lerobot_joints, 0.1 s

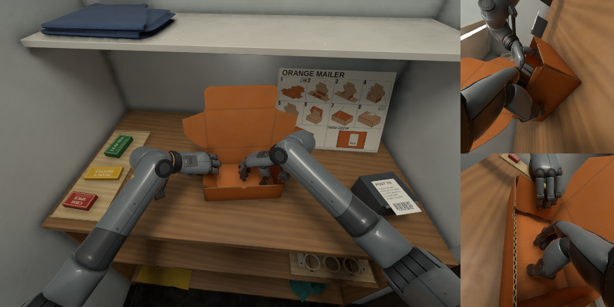R joints 26 31 -31 99 57 -69 -23, 566 -81 19, -2 2 -100, 46 89 1, 45, tips 17 16 123, 26 77 125, 6 78 124, -15 78 121. L joints 13 24 -20 110 55 -61 -63, 575 78 51, 49 -15 -86, -8 97 -22, 24, tips 17 -30 122, 26 -71 125, 6 -70 124, -14 -67 121. Torso joints 640. Base. Head 0 46. Camera 127 -1 597, 70 0 -71, 0 -100 0
{"right_j1.pos": 26.4, "right_j2.pos": 30.7, "right_j3.pos": -30.9, "right_j4.pos": 99.1, "right_j5.pos": 56.7, "right_j6.pos": -69.3, "right_j7.pos": -22.7, "right_grip.pos": 47, "right_thumb_x.pos": 16.9, "right_thumb_y.pos": 16.2, "right_thumb_z.pos": 123.0, "right_index_x.pos": 26.3, "right_index_y.pos": 77.3, "right_index_z.pos": 124.5, "right_middle_x.pos": 5.6, "right_middle_y.pos": 78.2, "right_middle_z.pos": 124.4, "right_ring_x.pos": -15.3, "right_ring_y.pos": 77.8, "right_ring_z.pos": 121.1, "left_j1.pos": 12.5, "left_j2.pos": 24.0, "left_j3.pos": -19.7, "left_j4.pos": 109.9, "left_j5.pos": 54.8, "left_j6.pos": -60.7, "left_j7.pos": -63.2, "left_grip.pos": 26, "left_thumb_x.pos": 17.2, "left_thumb_y.pos": -29.7, "left_thumb_z.pos": 122.3, "left_index_x.pos": 25.7, "left_index_y.pos": -71.1, "left_index_z.pos": 124.8, "left_middle_x.pos": 5.6, "left_middle_y.pos": -70.3, "left_middle_z.pos": 124.1, "left_ring_x.pos": -14.4, "left_ring_y.pos": -67.0, "left_ring_z.pos": 121.1, "t1.pos": 640.4, "forward.pos": 0.0, "left.pos": 0.0, "turn_left.pos": 0.0, "pan.pos": -0.1, "tilt.pos": 45.8}

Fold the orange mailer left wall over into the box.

{"right_j1.pos": 26.5, "right_j2.pos": 30.7, "right_j3.pos": -30.9, "right_j4.pos": 98.9, "right_j5.pos": 56.7, "right_j6.pos": -69.2, "right_j7.pos": -22.8, "right_grip.pos": 49, "right_thumb_x.pos": 17.9, "right_thumb_y.pos": 18.2, "right_thumb_z.pos": 123.5, "right_index_x.pos": 25.9, "right_index_y.pos": 77.4, "right_index_z.pos": 124.5, "right_middle_x.pos": 5.6, "right_middle_y.pos": 84.7, "right_middle_z.pos": 126.6, "right_ring_x.pos": -15.3, "right_ring_y.pos": 77.1, "right_ring_z.pos": 121.1, "left_j1.pos": 12.7, "left_j2.pos": 24.0, "left_j3.pos": -19.6, "left_j4.pos": 109.7, "left_j5.pos": 54.8, "left_j6.pos": -60.8, "left_j7.pos": -63.1, "left_grip.pos": 9, "left_thumb_x.pos": 17.2, "left_thumb_y.pos": -34.6, "left_thumb_z.pos": 121.4, "left_index_x.pos": 24.8, "left_index_y.pos": -64.1, "left_index_z.pos": 123.9, "left_middle_x.pos": 5.6, "left_middle_y.pos": -68.0, "left_middle_z.pos": 123.5, "left_ring_x.pos": -14.4, "left_ring_y.pos": -66.0, "left_ring_z.pos": 120.8, "t1.pos": 639.7, "forward.pos": 0.0, "left.pos": 0.0, "turn_left.pos": 0.0, "pan.pos": -0.1, "tilt.pos": 45.8}
